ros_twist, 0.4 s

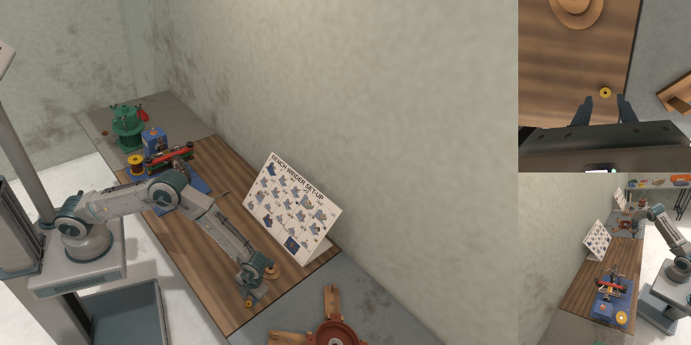R 576 -335 880, 0 0 -100, 50 -86 0, 43. Base. Camera 325 -854 2033, 30 67 -68, 94 -33 9

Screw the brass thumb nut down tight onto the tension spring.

twist: {linear: {x: -0.002, y: -0.005, z: -0.068}, angular: {x: 0.00, y: 0.00, z: 0.00}}
gripper: {position: 0.043}
cmd_vel: {linear: {x: 0.000, y: 0.000}, angular: {z: 0.000}}
